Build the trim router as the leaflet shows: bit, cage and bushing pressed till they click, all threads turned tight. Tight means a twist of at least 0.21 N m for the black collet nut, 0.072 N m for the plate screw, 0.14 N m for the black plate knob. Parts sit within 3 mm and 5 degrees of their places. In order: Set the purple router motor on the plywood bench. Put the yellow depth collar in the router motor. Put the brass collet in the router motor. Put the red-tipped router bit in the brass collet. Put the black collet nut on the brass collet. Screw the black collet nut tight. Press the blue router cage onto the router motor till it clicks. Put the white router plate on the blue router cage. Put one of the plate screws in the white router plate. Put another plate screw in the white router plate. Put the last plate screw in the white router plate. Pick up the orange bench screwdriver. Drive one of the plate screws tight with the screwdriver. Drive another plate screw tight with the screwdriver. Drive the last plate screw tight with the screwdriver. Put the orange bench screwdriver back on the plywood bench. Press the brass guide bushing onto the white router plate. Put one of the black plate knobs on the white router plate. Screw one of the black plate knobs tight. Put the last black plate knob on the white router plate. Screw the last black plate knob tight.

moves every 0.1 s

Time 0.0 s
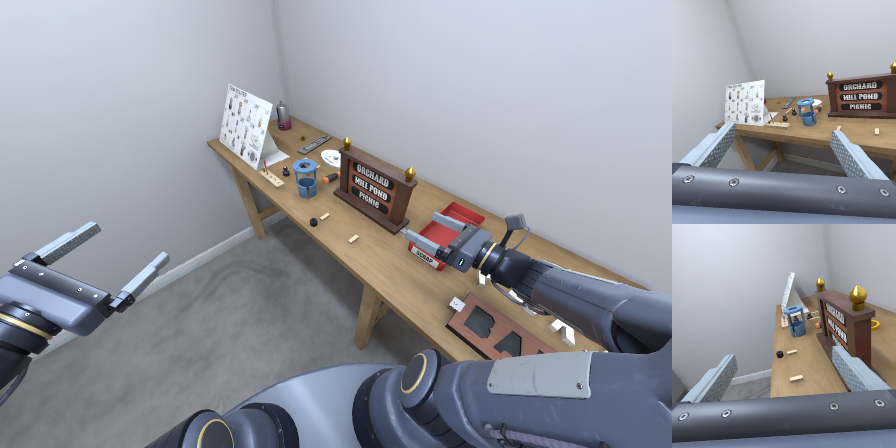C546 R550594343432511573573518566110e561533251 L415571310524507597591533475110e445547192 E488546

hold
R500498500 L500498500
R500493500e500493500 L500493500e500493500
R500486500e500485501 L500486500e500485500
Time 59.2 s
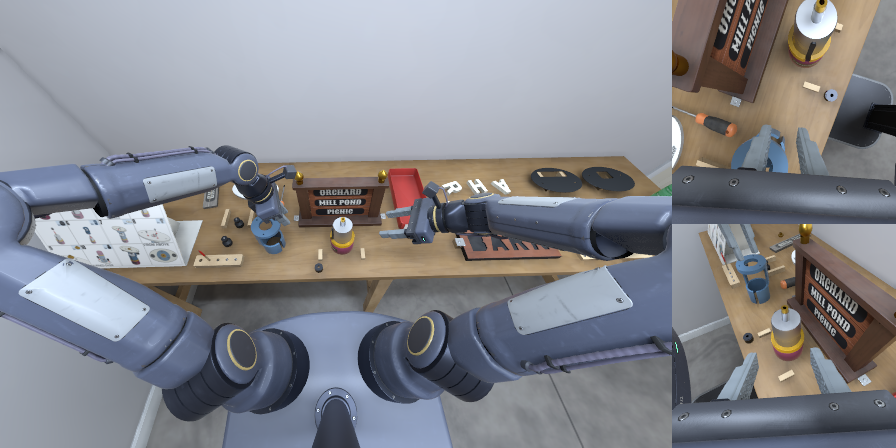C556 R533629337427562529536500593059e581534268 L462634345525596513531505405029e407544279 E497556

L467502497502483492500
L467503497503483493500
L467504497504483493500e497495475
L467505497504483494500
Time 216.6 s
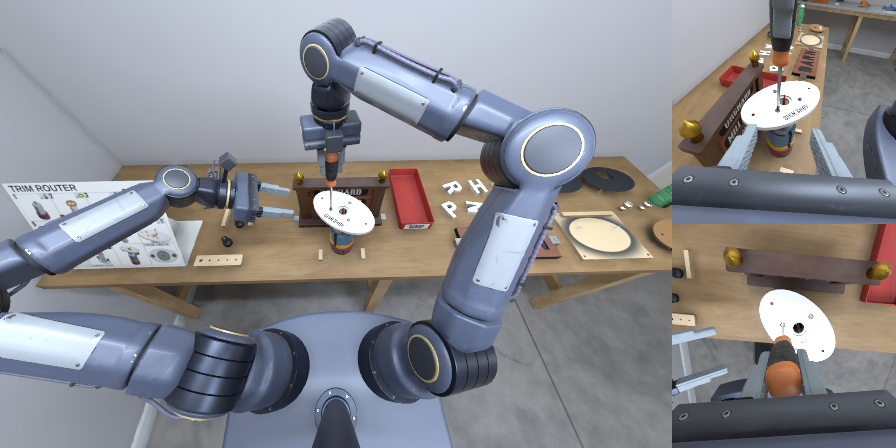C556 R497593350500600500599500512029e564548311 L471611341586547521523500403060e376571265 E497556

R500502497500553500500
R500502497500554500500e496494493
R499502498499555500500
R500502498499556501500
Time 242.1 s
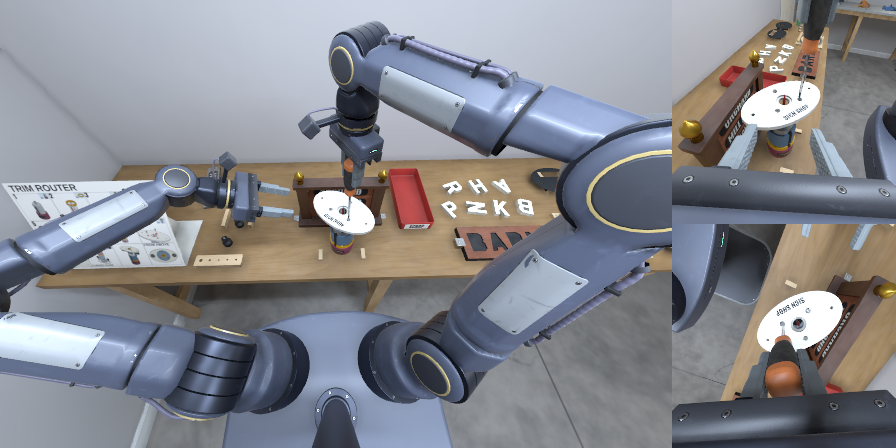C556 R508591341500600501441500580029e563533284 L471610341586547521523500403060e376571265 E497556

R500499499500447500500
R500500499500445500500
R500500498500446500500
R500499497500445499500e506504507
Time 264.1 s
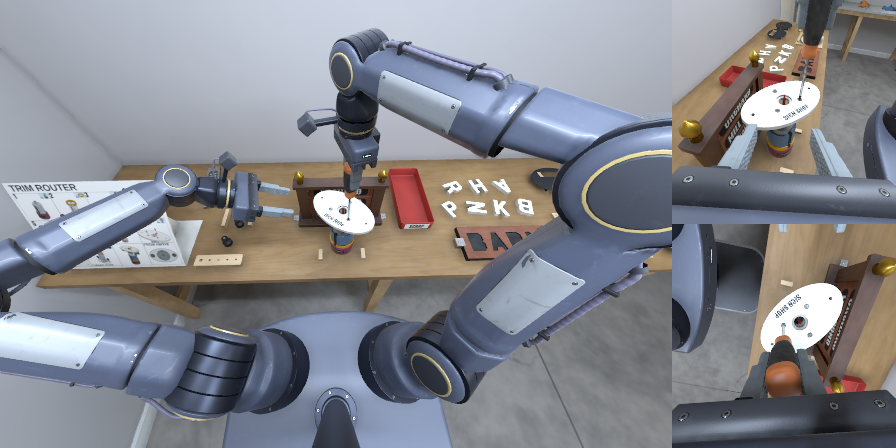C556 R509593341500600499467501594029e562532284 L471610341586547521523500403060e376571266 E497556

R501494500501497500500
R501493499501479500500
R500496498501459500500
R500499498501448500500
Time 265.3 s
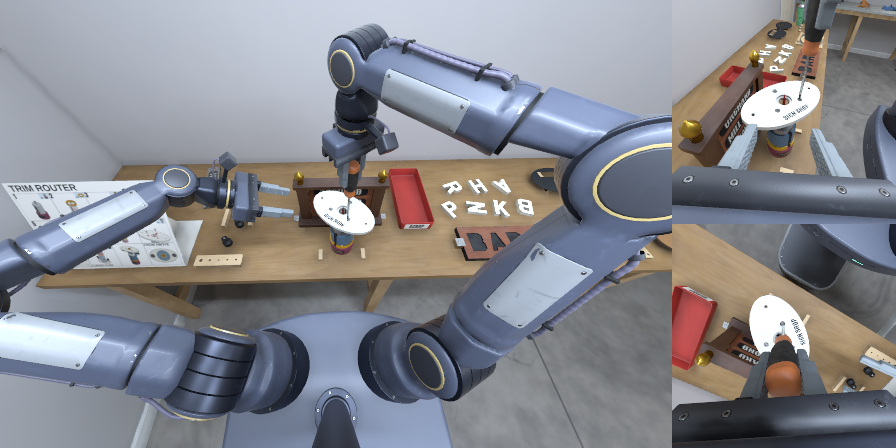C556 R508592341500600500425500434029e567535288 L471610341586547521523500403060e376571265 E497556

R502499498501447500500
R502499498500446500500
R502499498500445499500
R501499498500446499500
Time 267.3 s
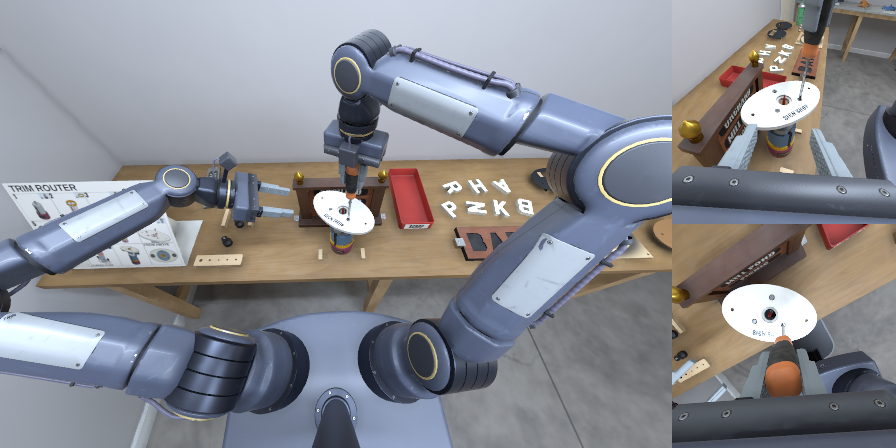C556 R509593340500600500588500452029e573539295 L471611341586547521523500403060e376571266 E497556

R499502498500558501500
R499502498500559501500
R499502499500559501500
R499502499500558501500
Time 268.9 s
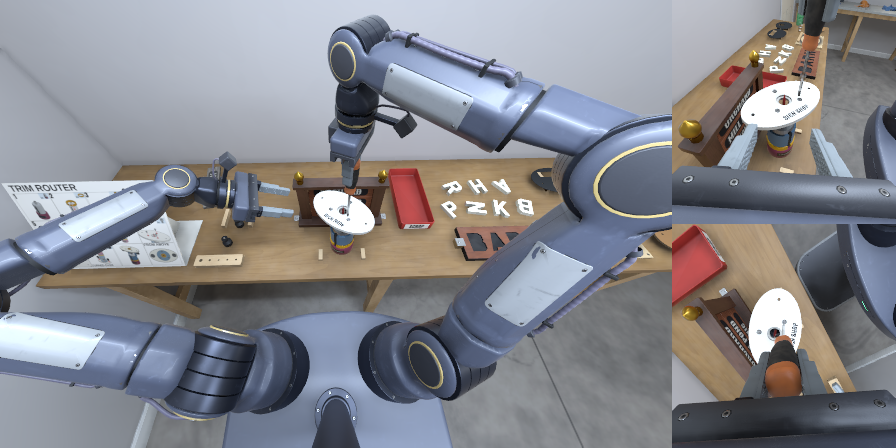C556 R508589342500600501469500405029e567535289 L471610341586547521523500403060e376571266 E497556

R504499511500446500500
R504500512500445500500e504509518
R503500512500444500500
R503500511501444499500
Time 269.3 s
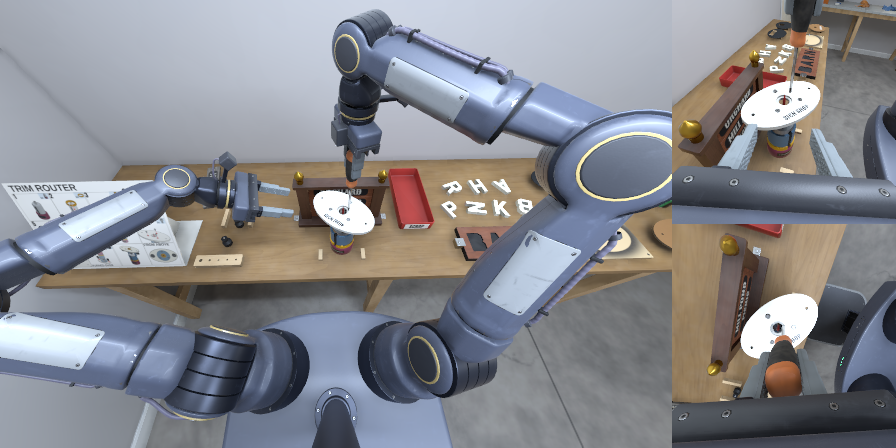C556 R509589347500600500547500412029e569539296 L471610341586547521523500403060e376571265 E497556

R503499510501445499500
R503499510500445500500
R503500511500445500500
R503500512500444500500
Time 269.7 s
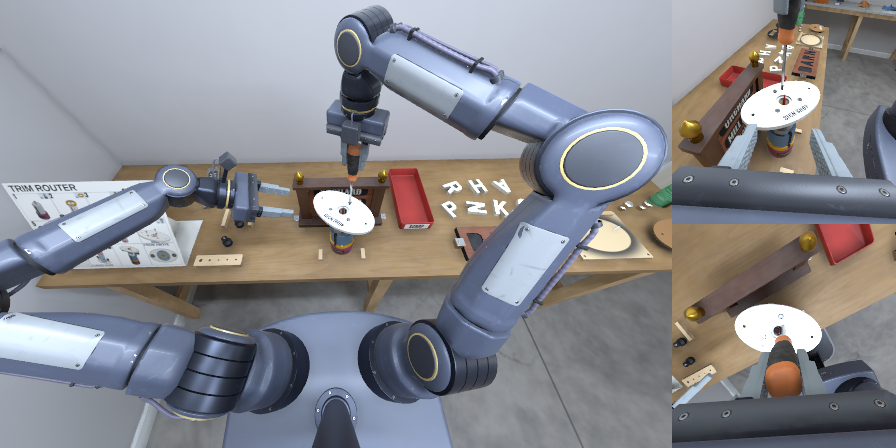C556 R510590352500600500596500473029e570542302 L471610341586547521523500403060e376571265 E497556

R503500511500443500500
R503500510501448500500
R503499505501467500500
R502499501500488500500
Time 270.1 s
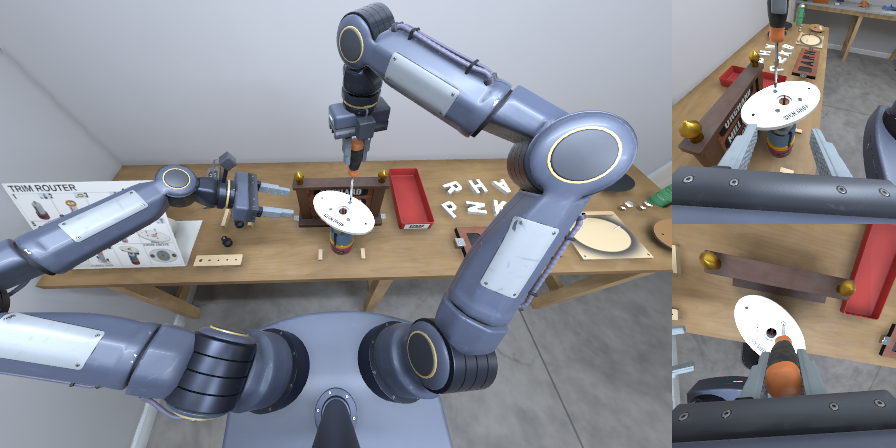C556 R511590356500600500595500532029e571546307 L471610341586547521523500403060e376571265 E497556

hold
hold
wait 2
R500501499
R500504499e501504505
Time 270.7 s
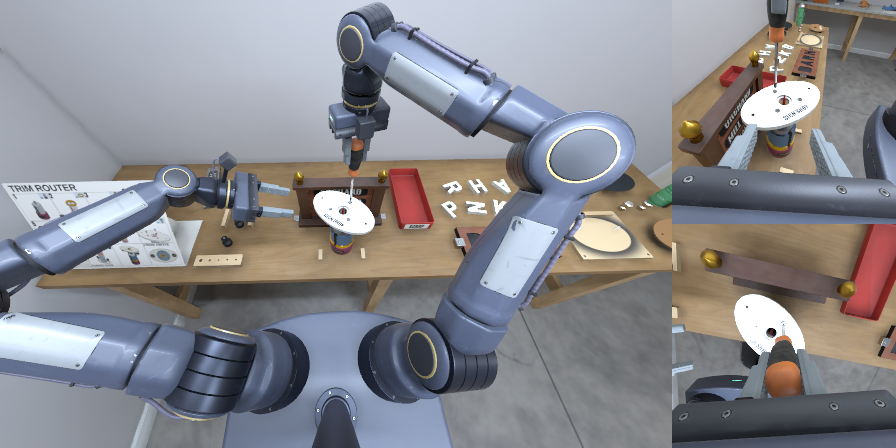C556 R511590356500600500595500532029e571546307 L471610341586547521523500403060e376571265 E497556

R500506500
R501507500500503500500
R501505499500521500500
R500502498500541500500
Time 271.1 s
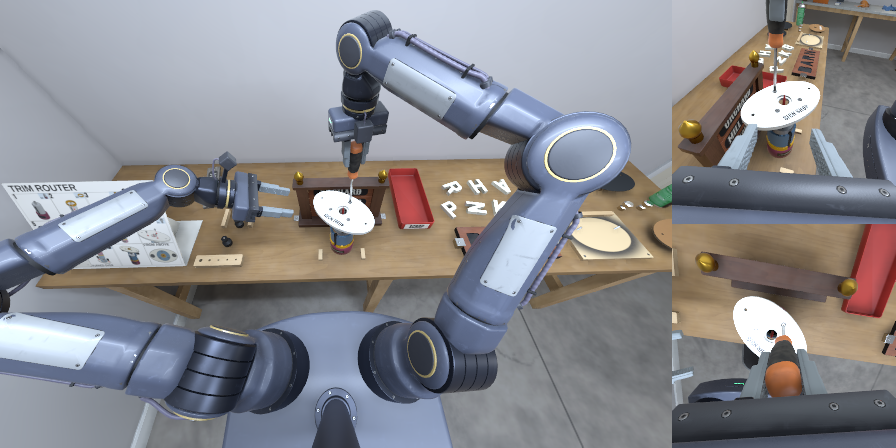C556 R511592356500600500598500521029e571547308 L471610341586547521523500403060e376571265 E497556

R500502498500553500500
R500501498500555500500
R500501498500554501500
R500501498500555501500
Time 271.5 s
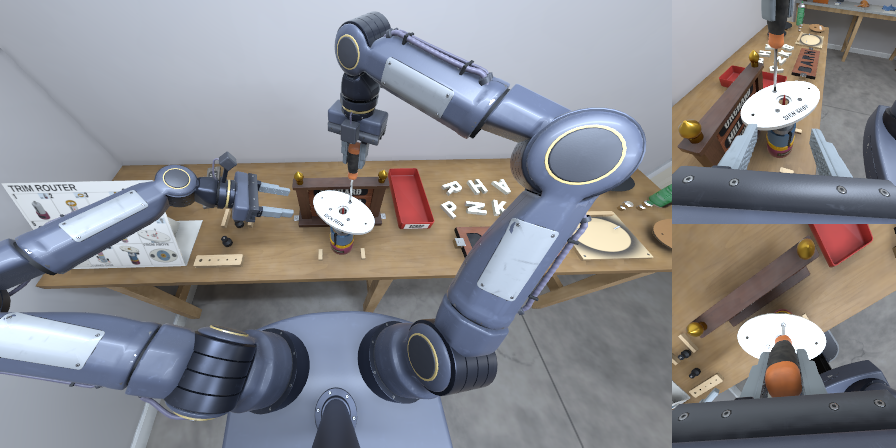C556 R511592356500600500585500448029e569544304 L471610341586547521523500403060e376571265 E497556

R499501499500555501500
R499501499500555501500
R499501499500554501500
R499501499500554501500
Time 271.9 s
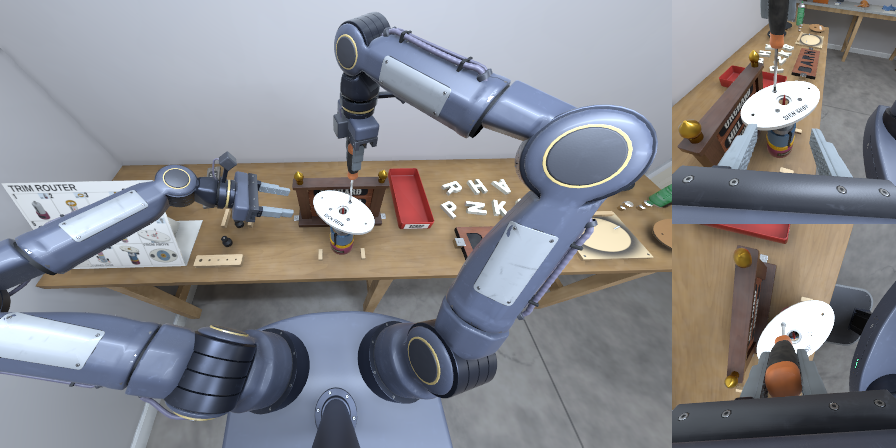C556 R510592356500600500522500402029e566541301 L471610341586547521523500403060e376571266 E497556

R499501499500554501500
R499501500501554501500
R499501500501555501500e496497497
R500501500501554501500
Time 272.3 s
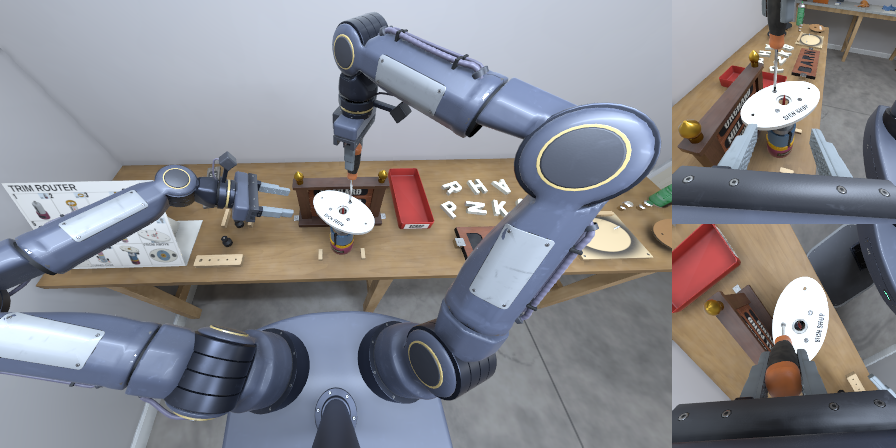C556 R510592356501600500447500415029e563539299 L471610341586547521523500403060e376571266 E497556

R500501500501555501500
R501501500501554501500
R501501501501554501500
R501501501501554501500
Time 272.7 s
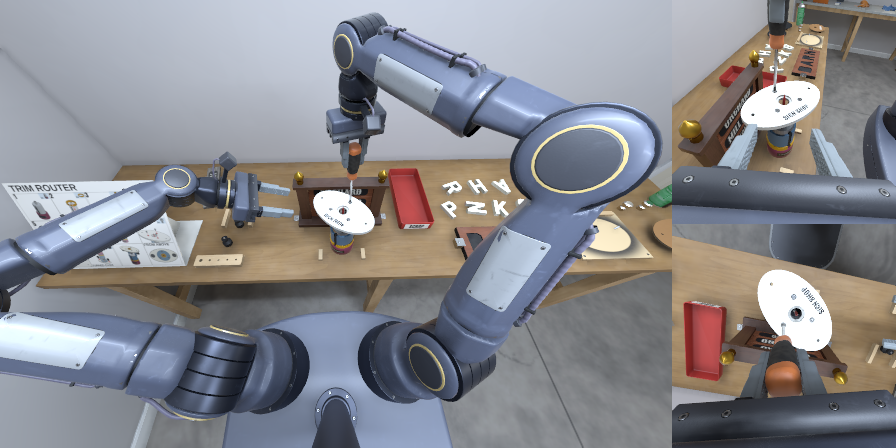C556 R510592356501600500403501478029e561538297 L471610341586547521523500403060e376571266 E497556

R501501500501554501500
R501501500501554501500
R501501500501554501500
R501501500501556501500
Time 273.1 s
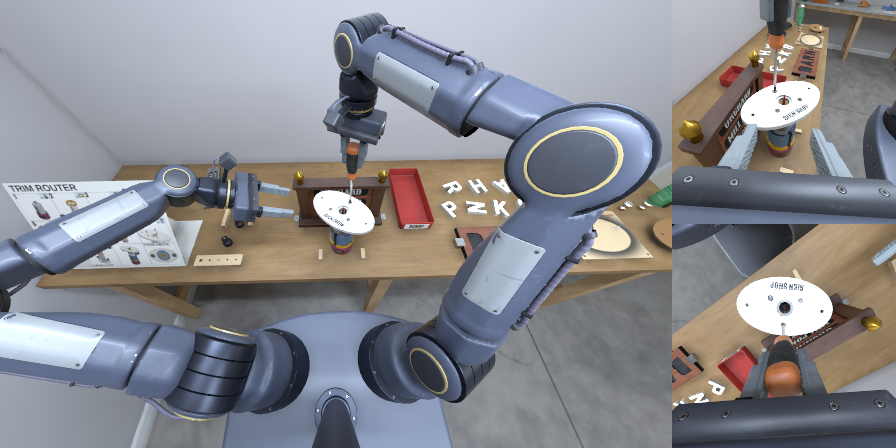C556 R510592357500600500415501553029e558536295 L471610341586547521523500403060e376571266 E497556

R501501500501554500500
R501501500501552500500
R502501500501532501500
R502501499501513501500
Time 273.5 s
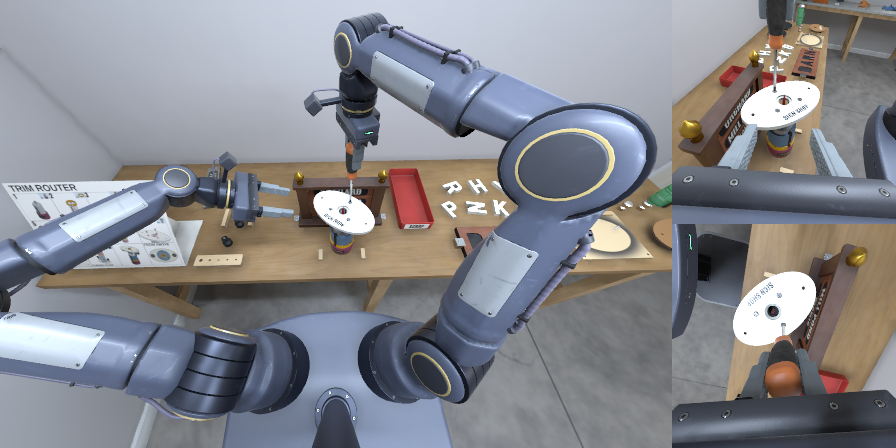C556 R510592357500600500466501594029e556535293 L471610341586547521523500403060e376571266 E497556

hold
hold
hold
R501497500
R501494500500496500500
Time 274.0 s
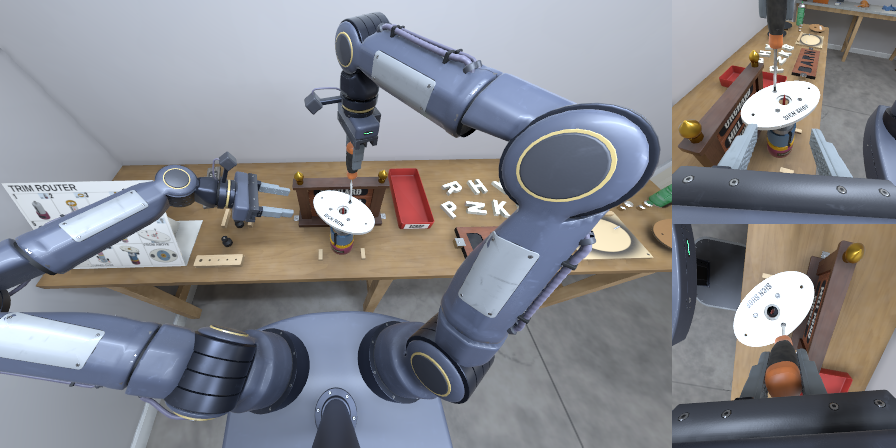C556 R510592357500600499468501595029e556535293 L471610341586547521523500403060e376571265 E497556

R500494499501478500500
R500496498501458500500
R500498498500448500500
R501499499500446500500
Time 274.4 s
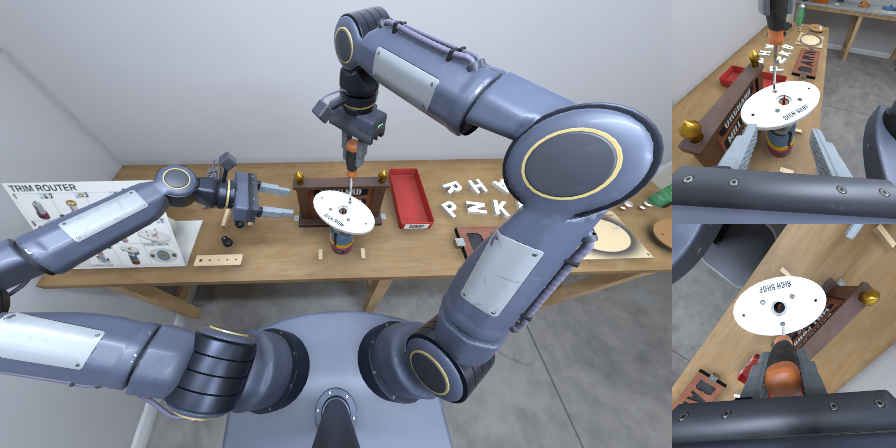C556 R510591357500600500420500561029e557536293 L471610341586547521523500403060e376571265 E497556

R500500499500446500500e508505508
R501499498500446499500
R501499498500446499500
R500499498500445500500
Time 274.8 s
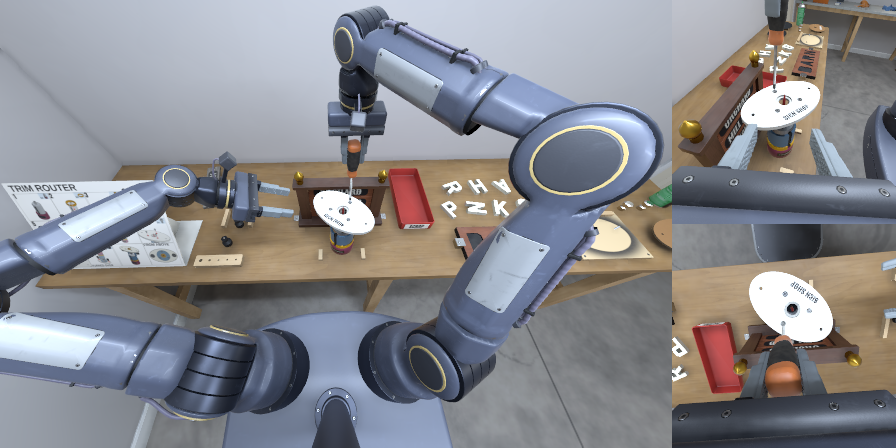C556 R510591356500600500401500487029e560537296 L471610341586547521523500403060e376571265 E497556

R500500498500447500500
R501500498500446500500
R501499498500446500500
R501499498500446500500
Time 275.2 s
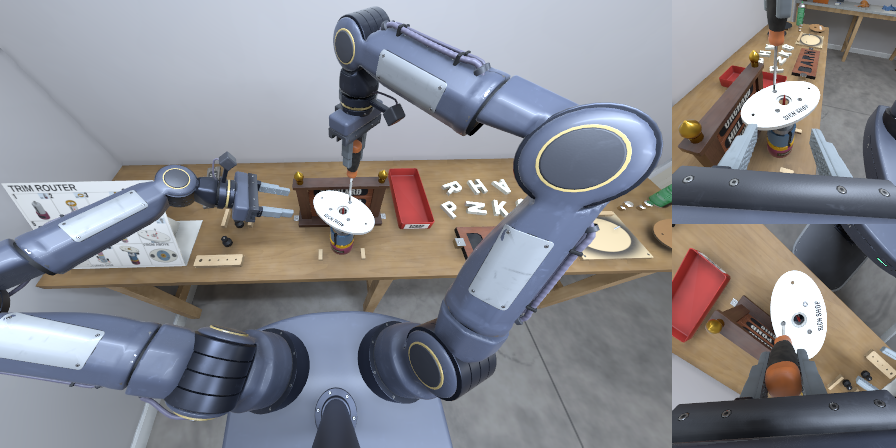C556 R510591356500600500440500420029e562539298 L471610341586547521523500403060e376571265 E497556

R501499498501446500500
R502499498501447500500
R502499498500447499500
R502500498500445499500e507507510
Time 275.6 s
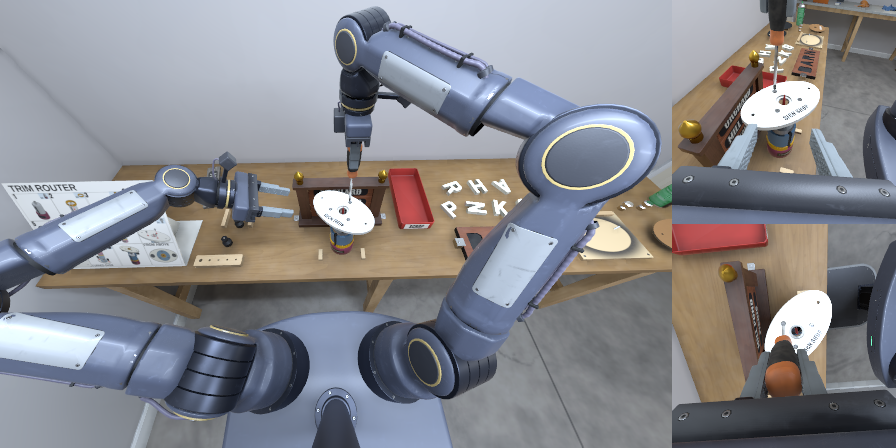C556 R510591356500600500513500401029e565540300 L471610341586547521523500403060e376571265 E497556

R502500499500445500500
R502499499500445500500
R502499499500447500500
R501499499500445500500
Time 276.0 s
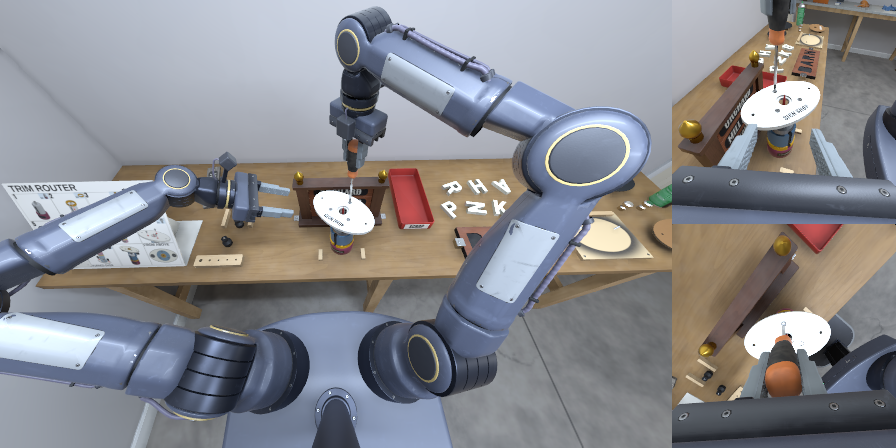C556 R510591356500600500579500439029e568543303 L471610341586547521523500403060e376571265 E497556

R501499499500446500500
R502499499501446500500
R502500500501447500500
R501501500500449500500
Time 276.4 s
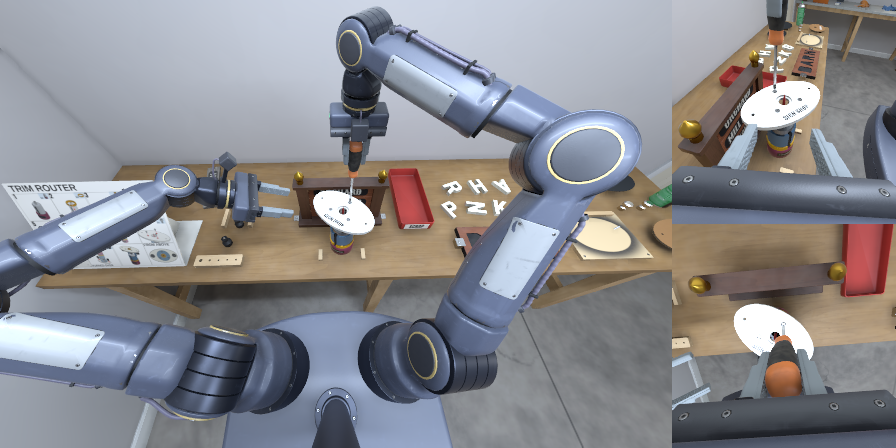C556 R511591356500600500599500513029e570545306 L471610341586547521523500403060e376571265 E497556

R501504499500467500500e504508510
R501506499500491500500
R501504498500520500500
R500501498500541500500
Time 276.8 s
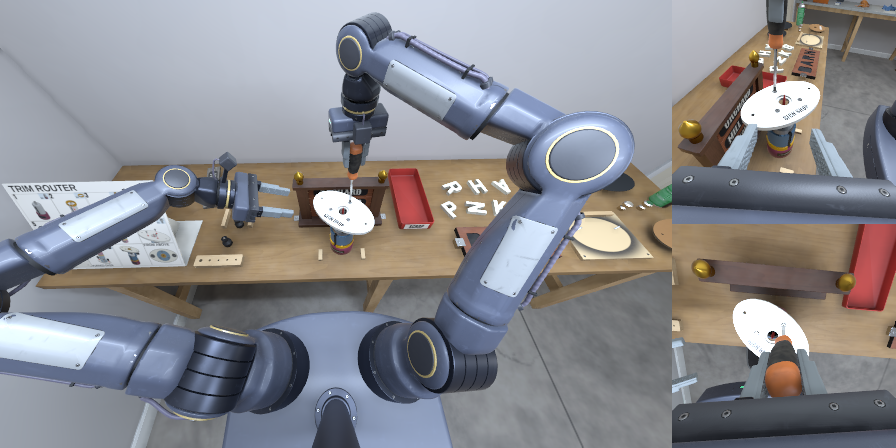C556 R511593356500600500599500513029e571547308 L471611341586547521523500403060e376571265 E497556

R500501498500552500500
R500501498500555500500
R500501498500555501500
R500501499500556501500
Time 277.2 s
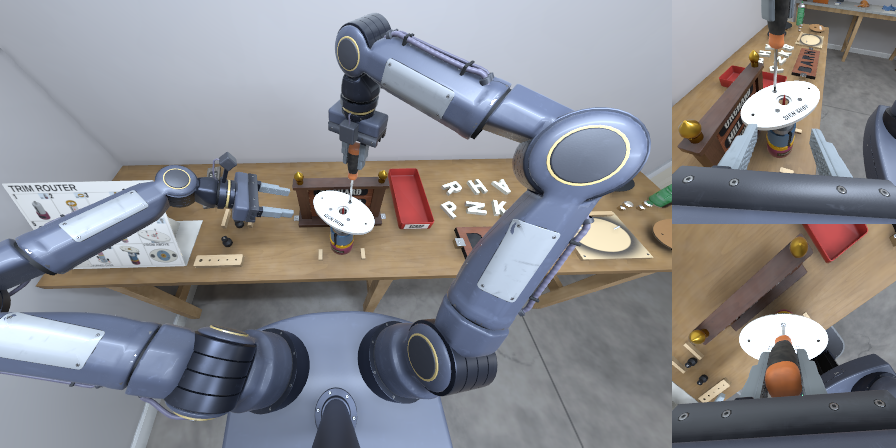C556 R511593356500600500580500440029e569543304 L471611341586547521523500403060e376571265 E497556

R499501499500556501500
R499501499500556501500
R499501499500554501500
R499501499500556501500
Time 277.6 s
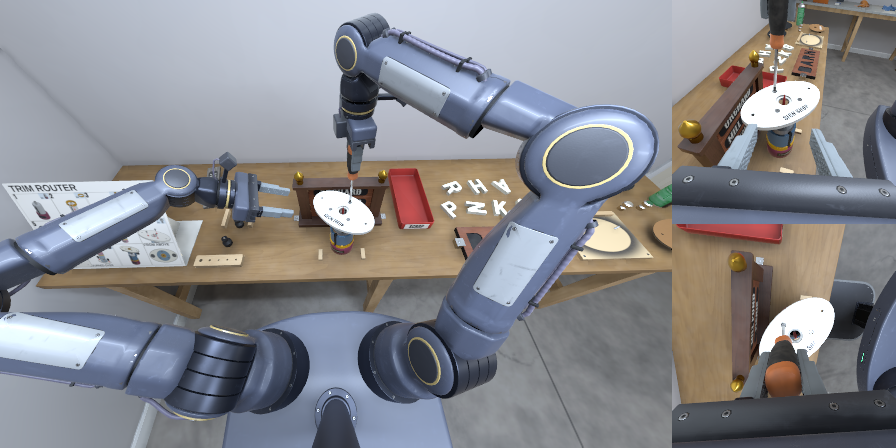C556 R510593356501600500513500401029e566541301 L471611341586547521523500403060e376571266 E497556

R499501500500555501500
R500501500500555501500
R500501500501555501500e497497496
R500501500501555501500
